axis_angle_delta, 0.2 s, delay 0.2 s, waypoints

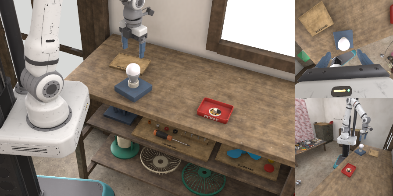R 337 303 213, 0 0 -100, 78 -63 0, 85. Base. Camera 486 -969 1051, -5 76 -65, 100 8 2

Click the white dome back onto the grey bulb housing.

done
